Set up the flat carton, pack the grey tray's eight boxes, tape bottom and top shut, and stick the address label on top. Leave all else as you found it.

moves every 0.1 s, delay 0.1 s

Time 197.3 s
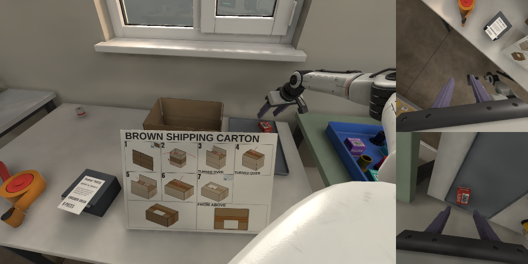C540 R582623423490587547402500479070e596540320 L396561244500600500578500562049e379521176 E462540

R502521496
R501527496
R500527498
R500523500
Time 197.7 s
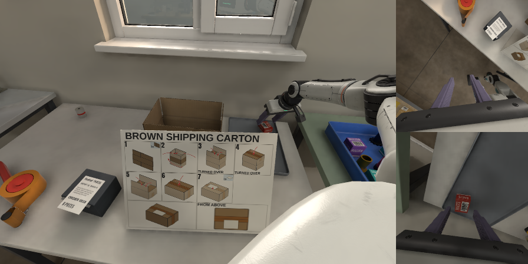C540 R583635421490587547402500479070e594544321 L396561244500600500578500562049e379521176 E462540

R500516500
R500509500500499500463
R500504500
hold
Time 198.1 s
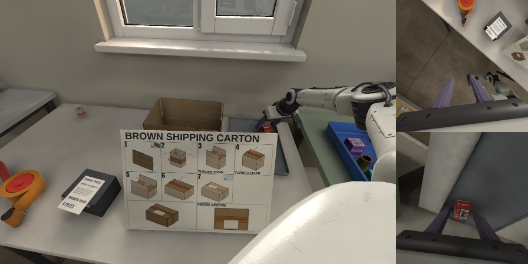C540 R583638421489587547402500478070e591547322 L396561244500600500578500562049e379521176 E462540

hold
hold
hold
R500499500
R498495499
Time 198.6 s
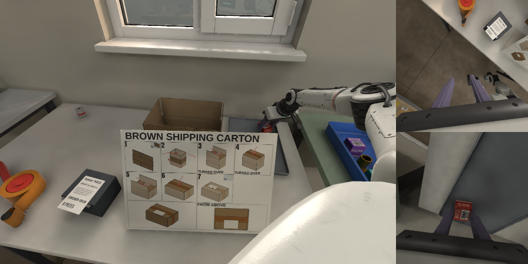C540 R583638421489587547402500478045e592547321 L396561244500600500578500562049e379521176 E462540

R496488499
R491476498500498500500
R485465496500495500500
R478456493500491500500
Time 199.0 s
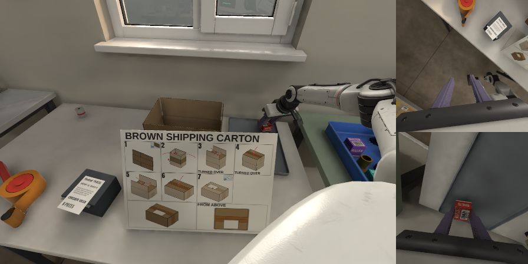C540 R579629420488587547403500475045e596542319 L396561244500600500578500562049e379521176 E462540

R471450491500487500500
R465448490500484500500
R461447489500483501500
R459449488500483501500
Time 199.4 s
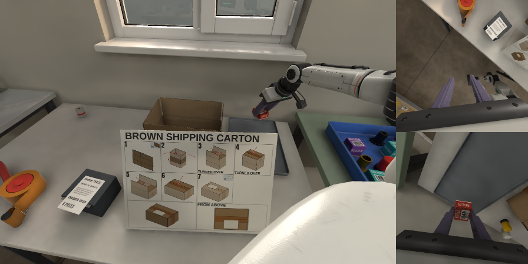C540 R567609417480587544409501457045e601537315 L396561244500600500578500562049e379521176 E462540

R456451487499483500500e496489503 Le500501500
R452455486499483500500e491489507
R448459485500483500500e487489510
R444471483500483500500
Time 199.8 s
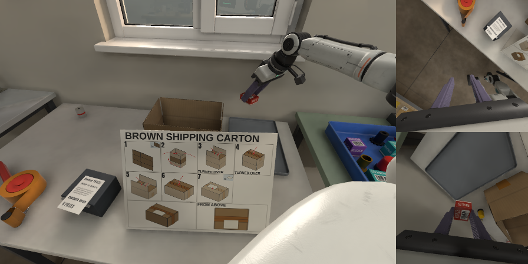C540 R547589411469588537423500436045e598532318 L396561244500600500578500562049e379521176 E462540

R440481482500483501500
R438492482500484501500
R436499481500484500500
R436502480500483500500e472496515
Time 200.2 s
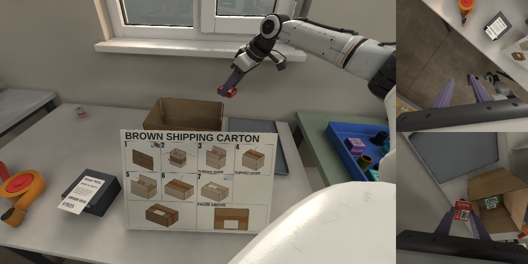C540 R521582403461588529441500419045e589530324 L396561244500600500578500562049e379521176 E462540

R436503480500483500500e468494515
R437503481500484501500e466496514
R437503481500484501500e464499512
R440503481500484501500e460500512
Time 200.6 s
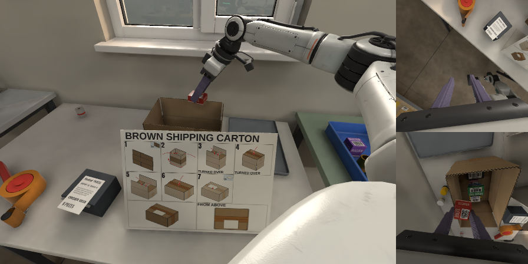C540 R492583395455588518464500407045e573529330 L396561244500600500578500562049e379521176 E462540

R445503482500486500500
R459503486500490500500
R474502492501493501500
R488501497
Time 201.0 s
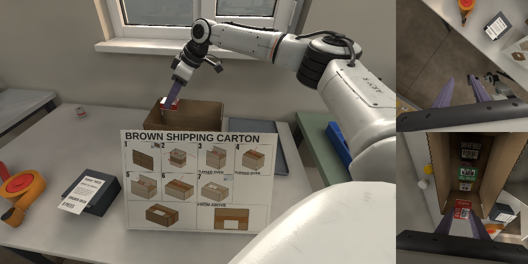C540 R471585388453588509482500402045e560529333 L396561244500600500578500562049e379521176 E462540

hold
R500499499500500500500
hold
R500501500
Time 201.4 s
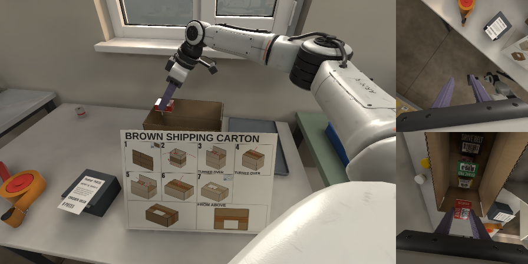C540 R469585387452587508484500401045e559530333 L396561244500600500578500562049e379521176 E462540

R500511501
R500524500
R499542500
R499555501e495520502
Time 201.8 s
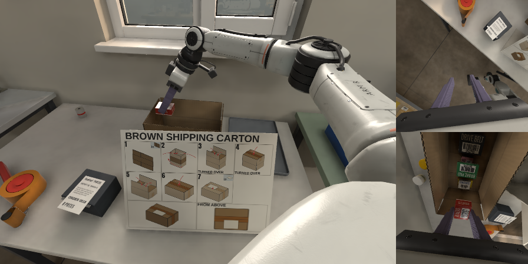C540 R469596388452587508484500401045e559534334 L396561244500600500578500562049e379521176 E462540

R499560501e494521500
R500556500
R500545500
R500533500
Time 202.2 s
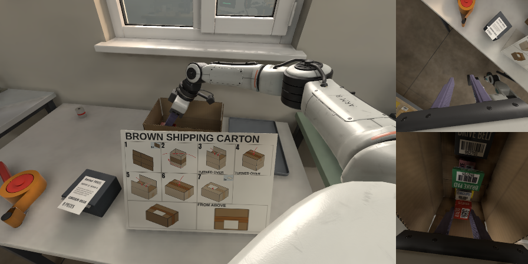C540 R469620388452587508484500401045e555545333 L396561244500600500578500562049e379521176 E462540

R500520500
R501511500500500500512
hold
hold
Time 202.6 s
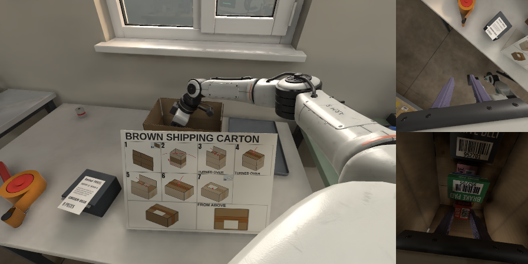C540 R469625388452587508484500401045e554548333 L396561244500600500578500562049e379521177 E462540

hold
R500503500
hold
hold
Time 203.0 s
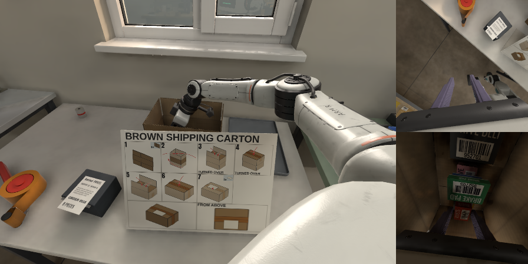C540 R469626388452587508484500401057e554548333 L396561244500600500578500562049e379521176 E462540

hold
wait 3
R501499500
hold
hold
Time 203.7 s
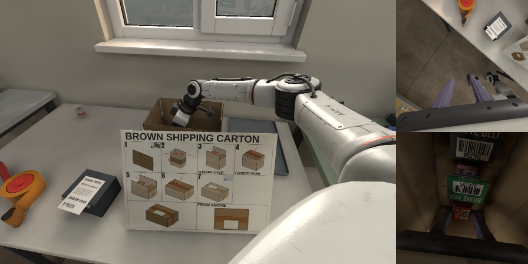C540 R469626388452587508484500401057e555548333 L396561244500600500578500562049e379521176 E462540

hold
R500490500
R500478500
R500462500
R501451500e506475503
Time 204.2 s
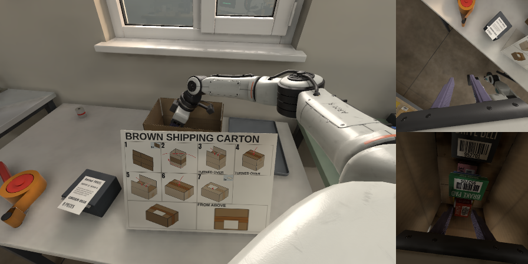C540 R469617388452587508484500401057e557544333 L396561244500600500578500562049e379521176 E462540

R503449502e505473502
R508455506
R517470513
R526485521
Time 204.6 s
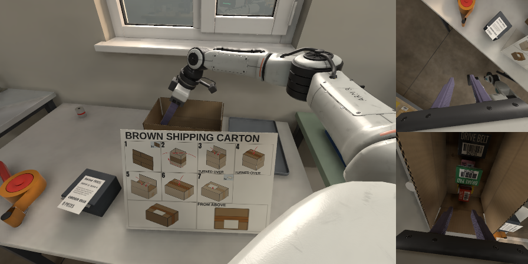C540 R473597391452587508484500401057e560534334 L396561244500600500578500562049e379521177 E462540

R531495526
R533500526
R532501524
R530500519
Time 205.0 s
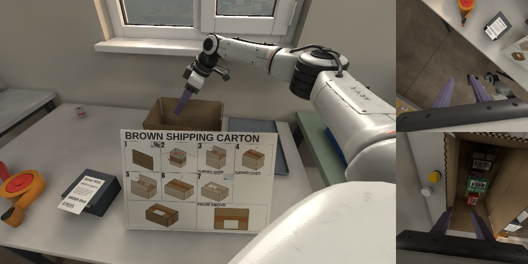C540 R485596400451587507484500401056e560536333 L396561244500600500578500562049e379521176 E462540

R520500501
R509499483e528494495 Le500500501
R501494474
R499488473
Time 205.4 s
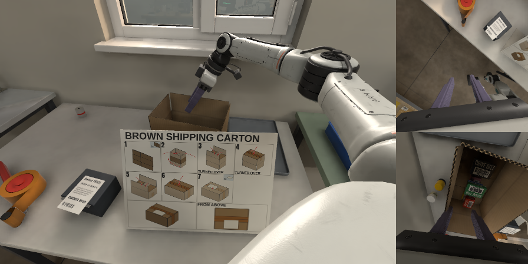C540 R492595397452587508484500401057e570534332 L396561244500600500578500562049e379521177 E462540

R504479483
R513469495499503498496
R525464502498510495500
R533465504497517492491
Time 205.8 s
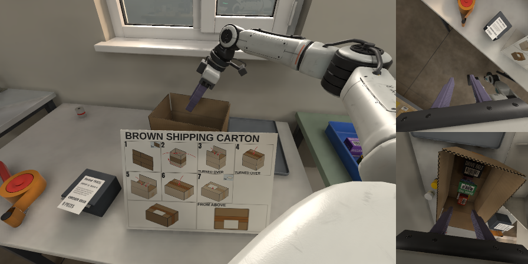C540 R496585393454588510480500402057e577529329 L396561244500600500578500562049e379521176 E462540

R538470505495525489500
R538475505493531487489e499481497
R538480504492532487500e493481499
R536484503492530488500e489484501
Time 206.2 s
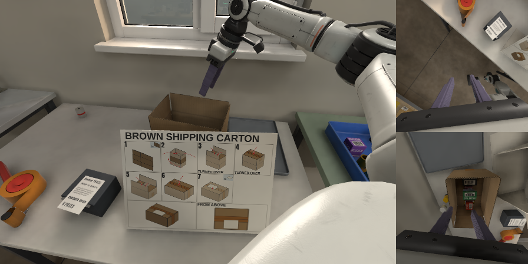C540 R514571395478596517438499421045e578522328 L396561244500600500578500562049e379521177 E462540

R529488502493524491500e488488502
R519493501495516494500
R510497501497508497500
hold
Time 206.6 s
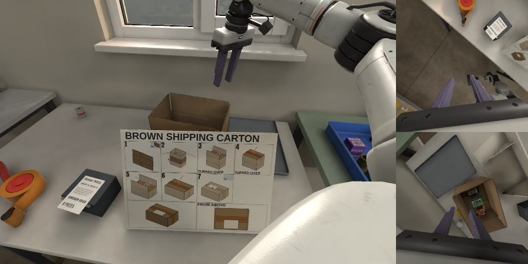C540 R523568395490599513420500440046e574518328 L396561244500600500578500562049e379521177 E462540

hold
R500501500500500500500
hold
R500500500 B499500506
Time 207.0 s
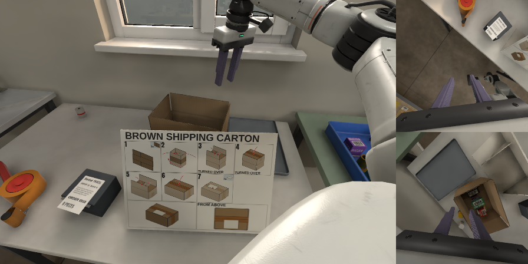C540 R524568395491599513420500440046e574518328 L396561244500600500578500562049e379521177 E462540

B497500517
B495500529
R498499499 B493500540
L500500499 B491500550
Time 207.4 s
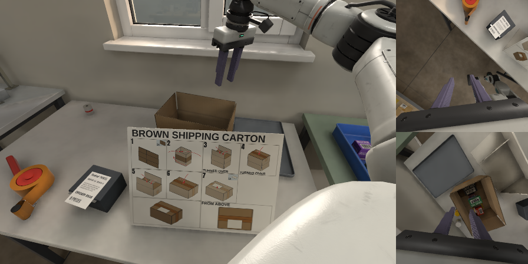C541 R523567395490599513420500440046e574518328 L396561244500600500578500562049e379521176 E462540

R499500500 L500500499 B490499559
B489499566
L500500499 B488499571
R499500500 B487499574
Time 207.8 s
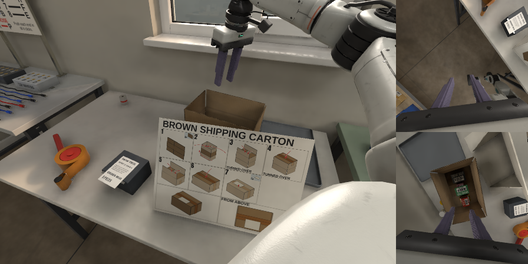C541 R523568395490599512420500440046e571518330 L396561244500600500578500562049e381521172 E462540

B486499576
B487499576
B487499574
B488499570
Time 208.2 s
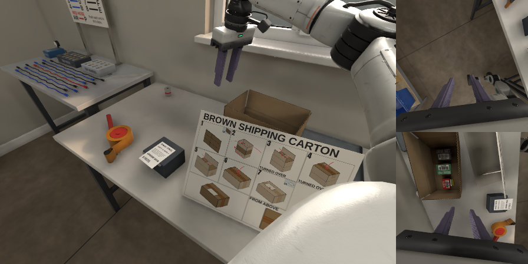C540 R523567395491599513420500440046e570518330 L396561244500600500578500562049e381521172 E462540

L500500500 B489500564
B491500557
R501500500 B492500548
L500500501 B493499537
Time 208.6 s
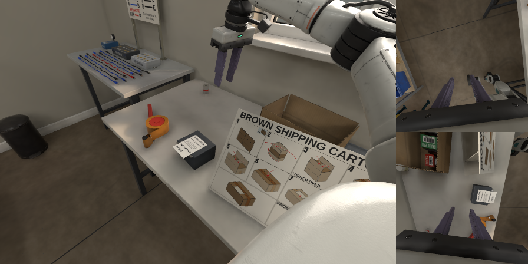C540 R523567395491599513420500440046e572518329 L396561244500600500578500562049e380521174 E462540

R502500501 B495500526
R502500501 B498500514
L500500502 B501500504
R501501500 B506500500
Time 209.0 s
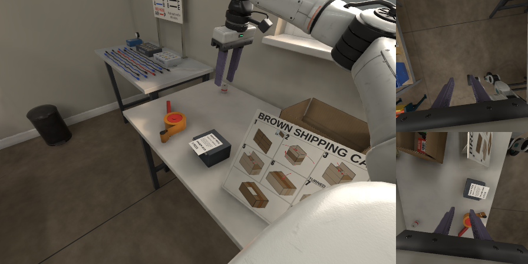C540 R523567395491599513420500440046e574518329 L396561244500600500578500562049e379521177 E462540

B514500500
B522500500
B530500500
B536500501
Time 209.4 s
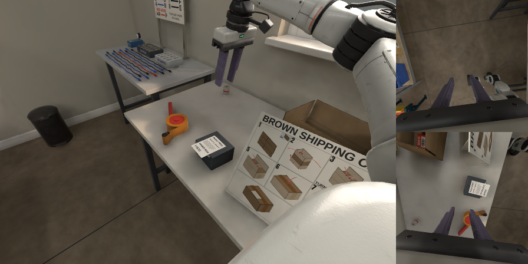C540 R524567395490599513420500440046e574519329 L396560244500600500578500562049e379521177 E462540

B543500501
B549500500
B554500500
B558500501
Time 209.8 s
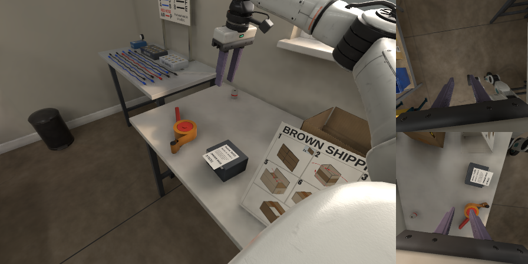C540 R524567395490599513420500440046e572519331 L396560244500600500578500562049e377521179 E462540

B562500501
B566500500
B569500500
B570500501
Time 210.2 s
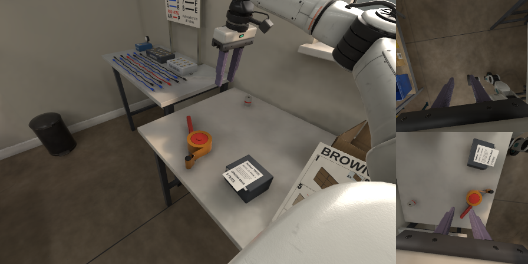C540 R524567395490599513420500440046e574518328 L396560244500600500578500562049e379521177 E462540

B570500501
B570500500
B569500500
R500500501 B567500501
